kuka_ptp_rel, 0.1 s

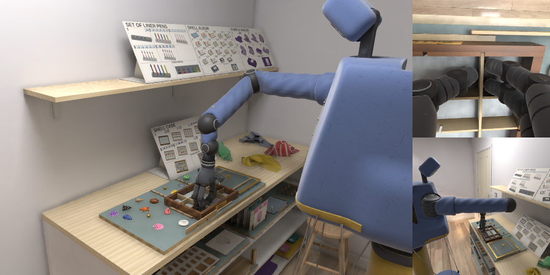R joints 89 25 -110 116 -67 -11 98, 596 -5 51, 1 8 -100, 14 99 8, 8, tips 0 -16 176, 15 14 178, -15 15 178. Torso joints 787. Base. Camera -80 1105 772, 50 -81 -30, -85 -53 3

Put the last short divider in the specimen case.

GRIP(15.1)
